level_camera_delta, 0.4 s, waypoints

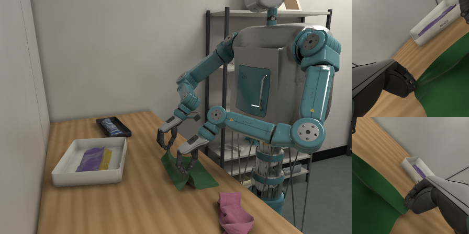R -45 461 1096, -4 100 -1, -95 -4 -31, 0, tips 16 44 122, 21 57 125, 5 54 123. L 31 461 876, -4 100 -1, 95 4 31, 0, tips 17 -42 123, 21 -56 125, 5 -54 124. Base. Camera 532, -1 29 96, 100 2 0

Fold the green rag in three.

R528487508499501503500t502519491i499484493m500495498 L525487508499501504500t501481491i499516493m500506497 B500500500
